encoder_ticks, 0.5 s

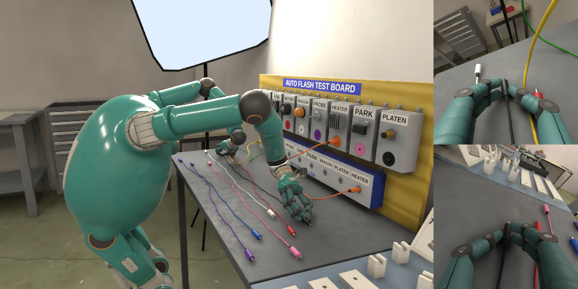R joints 120 65 -129 102 -109 96 40, 475 -470 18, -4 -85 -53, -92 -18 36, 11, tips 0 -13 144, 12 14 146, -12 16 146. L joints 128 33 -126 96 -82 99 55, 467 250 21, -2 84 -54, 92 -20 -35, 9, tips 0 13 145, 12 -14 147, -12 -14 147. Torso joints 422. Base. Camera -30 -1179 462, 30 92 -25, 95 -31 -2
3415,2793,585,3214,811,3142,2505,11,0,-13,144,12,14,146,-12,16,146,3501,2428,610,3144,1112,3172,2675,9,0,13,145,12,-14,147,-12,-14,147,422,0,0,2048

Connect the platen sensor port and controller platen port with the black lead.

3405,2789,584,3205,811,3134,2503,9,0,-15,145,12,5,147,-12,16,146,3489,2420,607,3130,1111,3172,2669,6,0,14,146,12,-3,147,-12,-13,147,421,0,0,2048
